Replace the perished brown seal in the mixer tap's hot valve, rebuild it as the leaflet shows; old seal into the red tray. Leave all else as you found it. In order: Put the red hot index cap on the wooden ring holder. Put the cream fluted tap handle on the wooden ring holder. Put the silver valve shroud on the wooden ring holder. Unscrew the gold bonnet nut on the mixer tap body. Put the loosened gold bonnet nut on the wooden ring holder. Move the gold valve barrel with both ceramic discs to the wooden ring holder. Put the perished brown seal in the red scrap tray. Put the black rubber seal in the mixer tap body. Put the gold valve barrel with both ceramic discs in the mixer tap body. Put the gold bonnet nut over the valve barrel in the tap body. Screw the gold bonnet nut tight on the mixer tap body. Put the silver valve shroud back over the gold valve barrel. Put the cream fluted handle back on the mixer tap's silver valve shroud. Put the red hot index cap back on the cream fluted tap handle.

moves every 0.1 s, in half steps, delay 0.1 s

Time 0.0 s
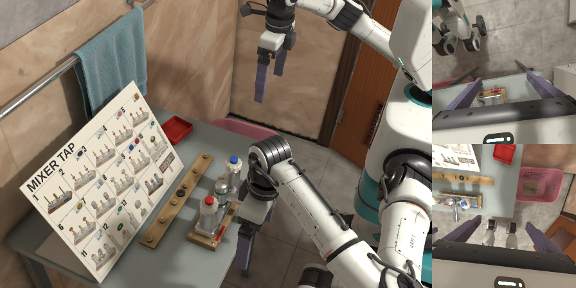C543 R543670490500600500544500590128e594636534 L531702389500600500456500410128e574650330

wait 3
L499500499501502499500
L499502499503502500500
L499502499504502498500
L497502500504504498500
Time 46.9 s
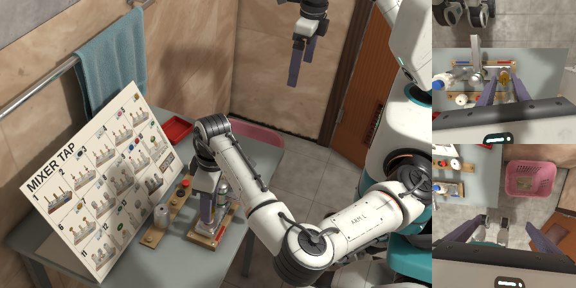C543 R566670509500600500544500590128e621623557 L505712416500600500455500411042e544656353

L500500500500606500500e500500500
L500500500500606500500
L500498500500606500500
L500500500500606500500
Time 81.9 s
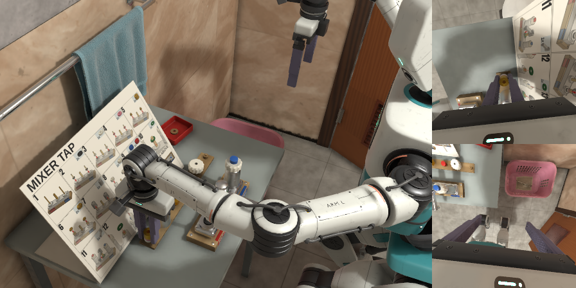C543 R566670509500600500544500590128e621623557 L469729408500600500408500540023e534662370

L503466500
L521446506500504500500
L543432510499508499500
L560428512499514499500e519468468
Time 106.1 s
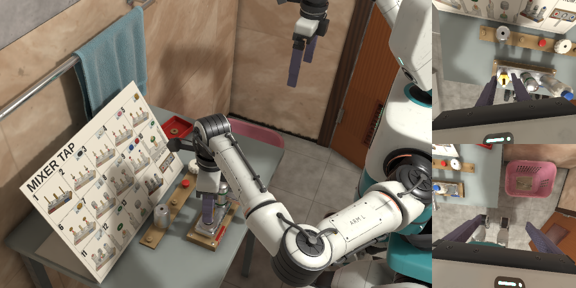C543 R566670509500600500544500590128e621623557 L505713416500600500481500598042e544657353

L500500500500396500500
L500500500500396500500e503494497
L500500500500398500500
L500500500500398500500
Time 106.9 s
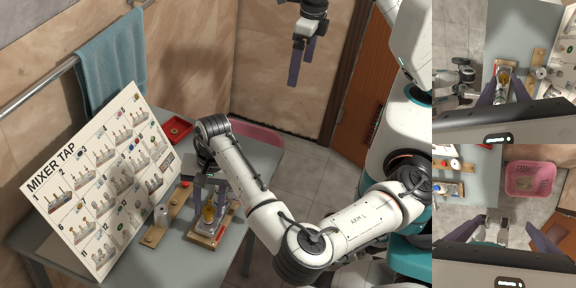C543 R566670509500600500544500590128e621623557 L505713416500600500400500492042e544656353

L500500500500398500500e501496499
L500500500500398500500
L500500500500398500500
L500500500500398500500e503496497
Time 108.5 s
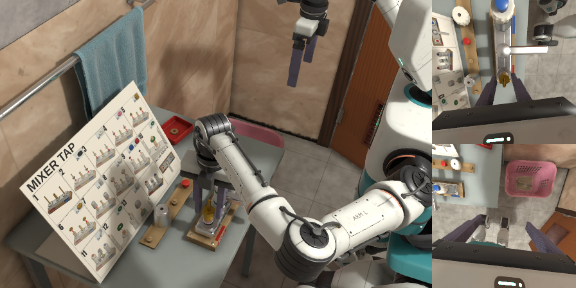C543 R566670509500600500544500590128e621623557 L505713416500600500596500473042e545653353

L500500500500500500460
L500500500500500500460
L500500500500500500460
hold
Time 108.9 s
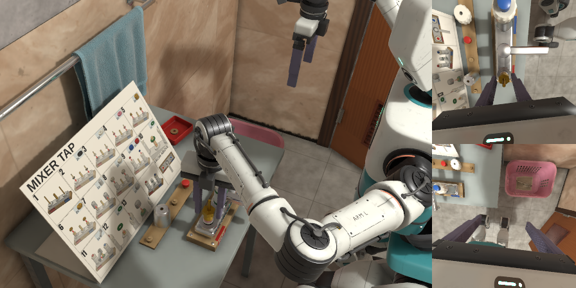C543 R566670509500600500544500590128e621623557 L505713416500600500596500473032e545653353

L500500500500500500468
hold
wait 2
L500500500500530500500
L500500500500564500500
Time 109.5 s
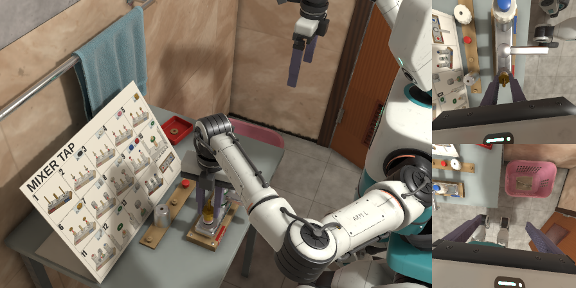C543 R566670509500600500544500590128e621623557 L505713416500600500596500471028e545653353

L500500500500586500500
L500500500500596500500e499500501
L500500500500600500500
L500500500499602499500
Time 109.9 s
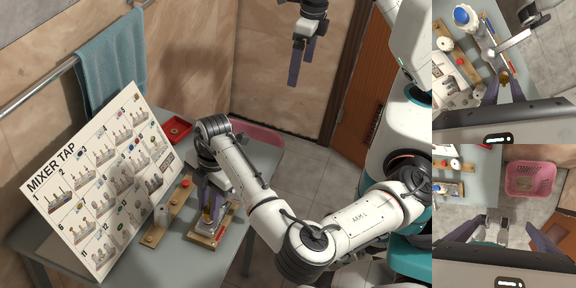C543 R566670509500600500544500590128e621623557 L505713416500600500549500413028e544654353

L500500500499604499500
L500500500499604499500e500500500
L500500500499602499500
L500500500499602499500
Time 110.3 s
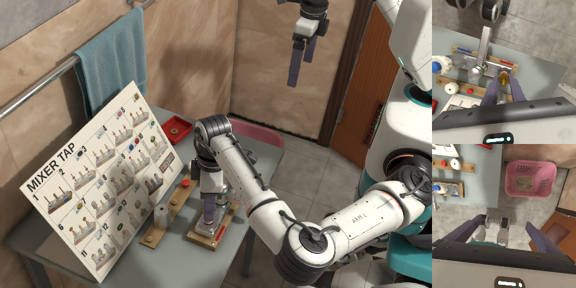C543 R566670509500600500544500590128e621623557 L505713416500600500473500404028e544655353

L500500500499604499500
L500500500499604499500e500498500
L500500500499602499500
L500500500500602500500
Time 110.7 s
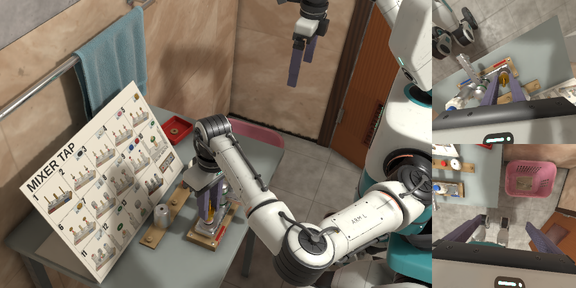C543 R566670509500600500544500590128e621623557 L505713416500600500418500442028e544655353

L500500500499604501500
L500500500499604501500e500500500
L500500500499602501500
L500500500499602501500
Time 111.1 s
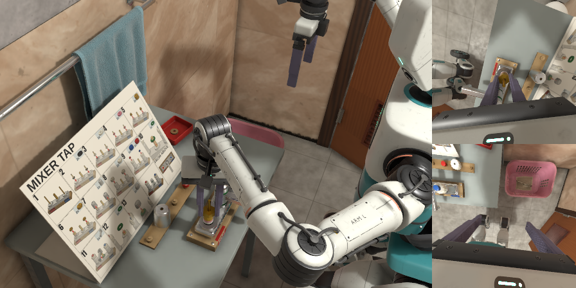C543 R566670509500600500544500590128e621623557 L505713416500600500401500517028e544656353

L500500500499604501500e500500500
L500500500499604501500
L500500500500602500500
L500500500500602500500
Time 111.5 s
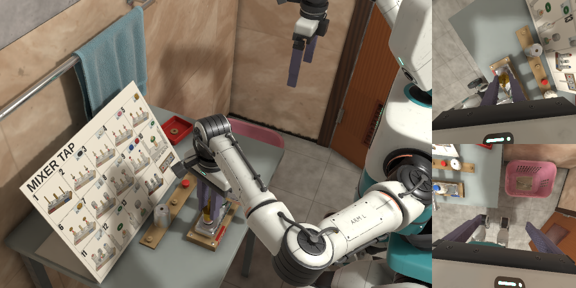C543 R566670509500600500544500590128e621623557 L505713416500600500442500581028e544657353

L500500500500604500500e501498499
L500500500500604500500
L500500500500602500500
L500500500500600500500
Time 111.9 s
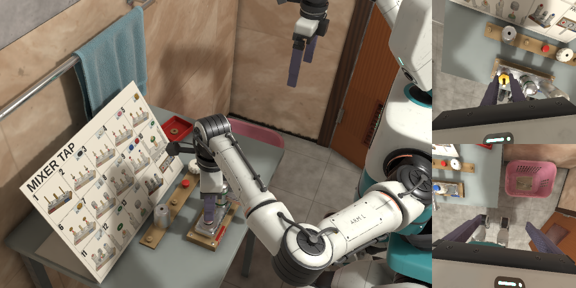C543 R566670509500600500544500590128e621623557 L505713416500600500516500599028e544657353

L500500500500590500500
L500500500500574500514e501496499
L500500500500542500500
L500500500500514500500
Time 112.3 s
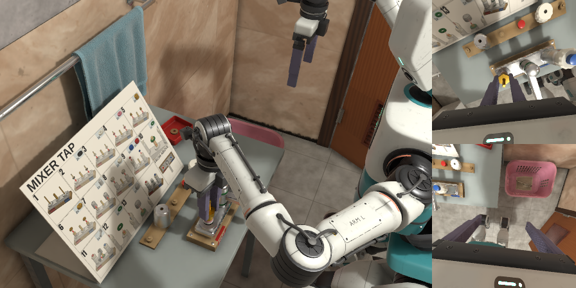C543 R566670509500600500544500590128e621623557 L505713416500600500571500571028e544657353

hold
hold
hold
L500500500500494500500
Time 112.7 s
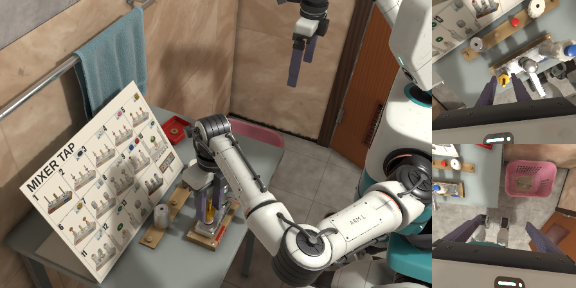C543 R566670509500600500544500590128e621623557 L505713416500600500571500570042e544657353

L500500500500468500500
L500500500500438500500
L500500500500416500500
L500500500500402500500
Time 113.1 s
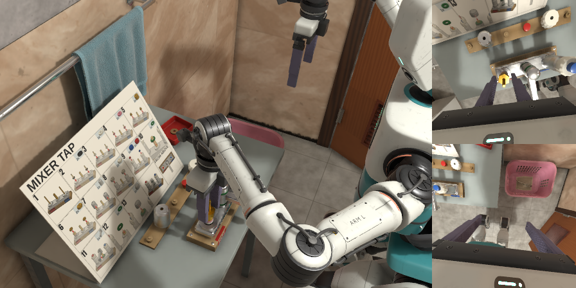C543 R566670509500600500544500590128e621623557 L506713416500600500528500596042e544658353

L500500500500394500500e503496497
L500500500500394500500
L500500500499394501500
L500500500499394501500e501496499
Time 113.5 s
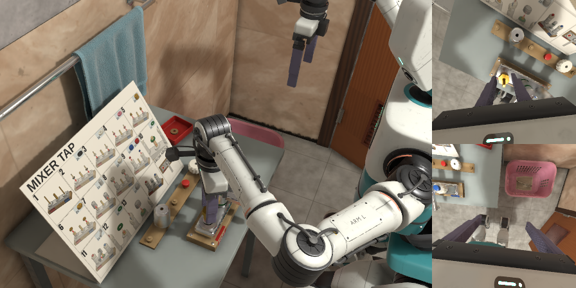C543 R566670509500600500544500590128e621623557 L505713416500600500459500591042e544657353

L499500501500394500500
L500500500500394500500
L500500500500394500500e503496497
L500500500500394500500
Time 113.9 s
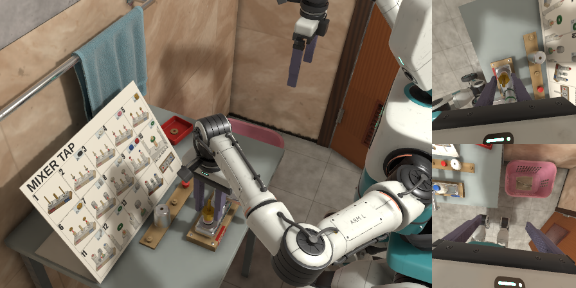C543 R566670509500600500544500590128e621623557 L505713416500600500403500524042e544656353

L500500500500394500500
L500500500500394500500e501496499
L500500500500394500500
L500500500500394500500
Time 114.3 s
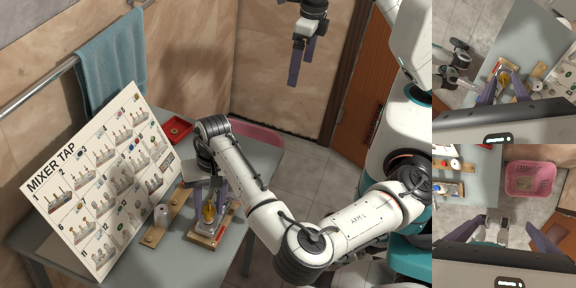C543 R566670509500600500544500590128e621623557 L505713416500600500411500455042e544656353

L500500500500394500500e500492503
L500500500500394500500
L500498500500394500500
L500500500500396500500
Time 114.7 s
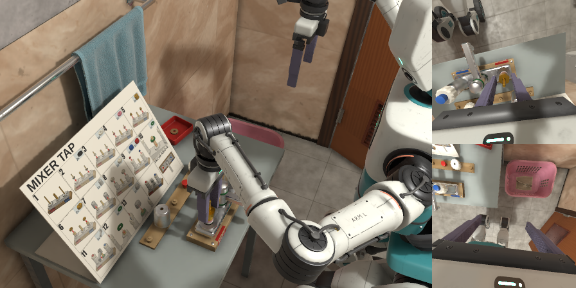C543 R566670509500600500544500590128e621623557 L505713416500600500470500404042e544655353

L500500500500408500500
L500500500500426500500e503494497
L500500500501456501500
hold
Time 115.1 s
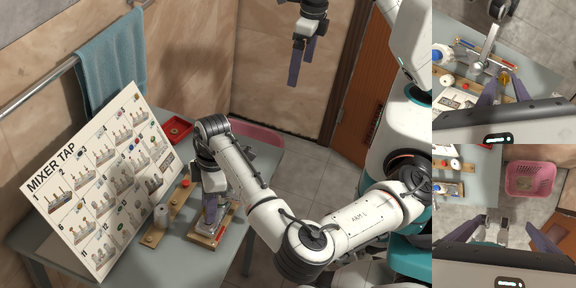C543 R566670509500600500544500590128e621623557 L505713417500600500524500403042e544654353

hold
L500500500500500500460
L500500500500500500460
L500500500500500500460
hold
L500500500500500500464
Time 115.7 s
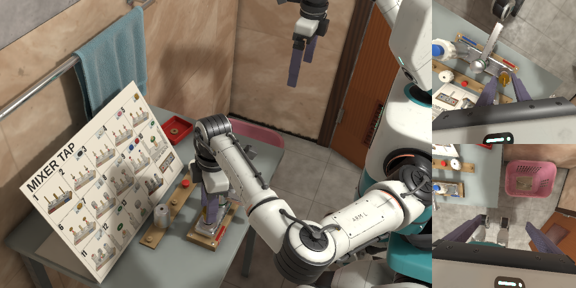C543 R566670509500600500544500590128e621623557 L505713416500600500525500403028e544654353

hold
hold
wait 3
L500500500500530500500
L500500500500560500500
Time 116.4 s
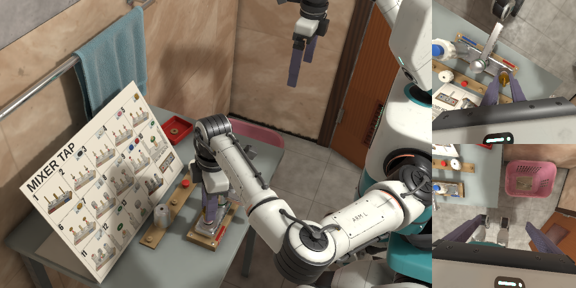C543 R566670509500600500544500590128e621623557 L505713416500600500517500401028e544654353

L500500500499578499500
L500500500499588499500
L500500500499594499500e500500500
L500500500499596499500
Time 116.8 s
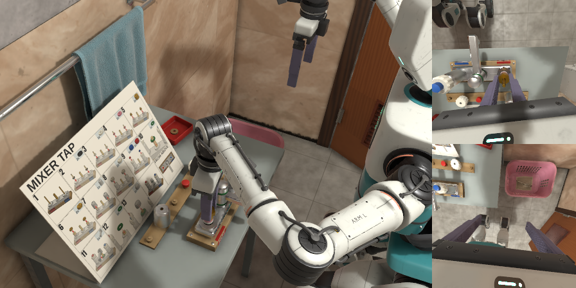C543 R566670509500600500544500590128e621623557 L505713416500600500454500411028e544655353

L500500500499596499500
L500500500499596499500e500498500
L500500500499596499500
L500500500499596499500
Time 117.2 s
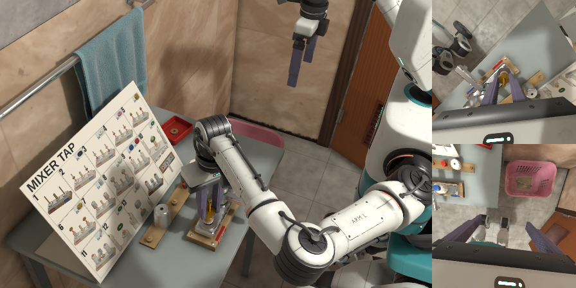C543 R566670509500600500544500590128e621623557 L505713417500600500406500465028e544656353

L500500500499596499500
L500500500500594500500
L499500499499594501500e500500500
L499500499499594501500
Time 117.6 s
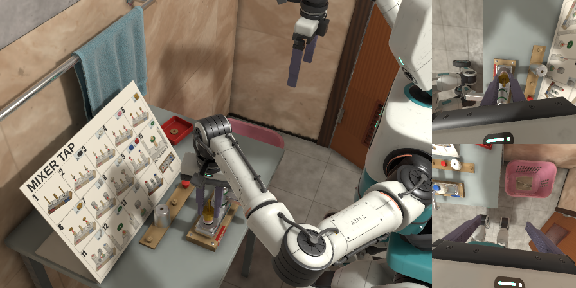C543 R566670509500600500544500590128e621623557 L505713417500600500406500535028e544657353

L499500499499584501500
L499500499499568501500
L499500499499540501500
hold
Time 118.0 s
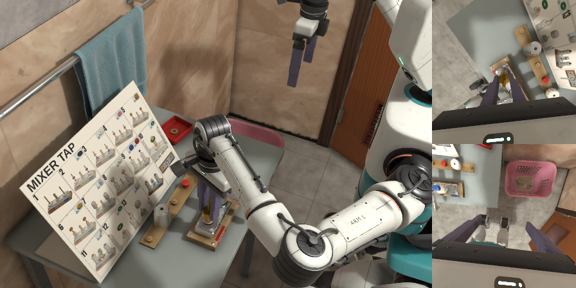C543 R566670509500600500544500590128e621623557 L506713417500600500435500576028e544657353

hold
L499500499499516501500e500490503
L499500499499530501500
L499500499499536501500
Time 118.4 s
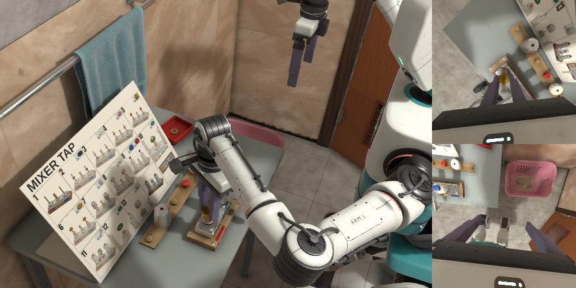C543 R566670509500600500544500590128e621623557 L506713416500600500444500583028e544656353

L499500499499536501500
L497500500499536501500
L497500500499536501500
L497500500499538501500
